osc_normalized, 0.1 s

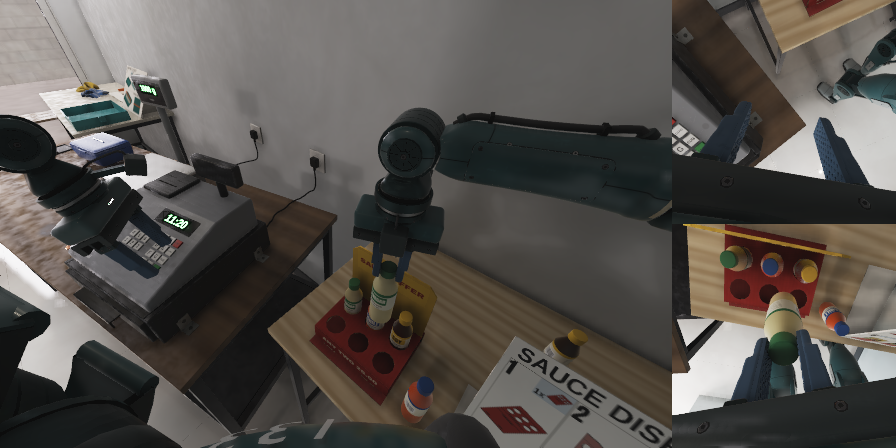R 397 65 301, 0 0 -100, 8 -100 0, 25. L 276 429 306, 20 -28 -94, -84 -54 -2, 61. Base. Camera 108 33 627, 71 30 -64, 39 -92 0

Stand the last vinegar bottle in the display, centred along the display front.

[-0.010, 0.056, -0.091, -0.002, 0.000, 0.058, 0.65, 0.000, 0.000, 0.000, 0.000, 0.000, 0.000, -0.11, 0.000, 0.000, 0.000]
